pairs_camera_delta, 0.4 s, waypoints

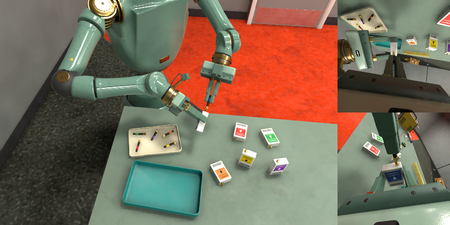R 116 22 875, 81 59 -1, 3 -5 -100, 44. L 140 -46 864, -31 95 -5, 93 29 -23, 6. Camera 791, 1 -66 -75

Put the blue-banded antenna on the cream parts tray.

R: position x=+0 y=+0 z=+0 rotation rx=+0.3 ry=+0.3 rz=-0.1 grip=-10 | L: position x=+4 y=-12 z=+1 rotation rx=+0.0 ry=+0.3 rz=+0.0 grip=-6
